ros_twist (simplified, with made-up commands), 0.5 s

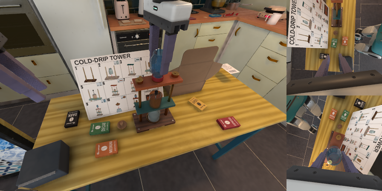R 484 8 320, 1 0 -100, 83 56 1, 58. L 341 336 295, 12 -17 -98, -83 -56 -1, 38. Base. Head 8 46. Camera 149 11 522, 69 10 -72, 14 -99 0

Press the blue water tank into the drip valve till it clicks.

right_twist: {linear: {x: 0.000, y: -0.001, z: -0.007}, angular: {x: 0.01, y: 0.01, z: 0.00}}
right_gripper: {position: 0.048}
left_twist: {linear: {x: 0.000, y: 0.000, z: 0.000}, angular: {x: 0.00, y: 0.00, z: 0.00}}
left_gripper: {position: 0.038}
cmd_vel: {linear: {x: 0.000, y: 0.000}, angular: {z: 0.000}}
head: {pan: 0.00, tilt: 0.00}
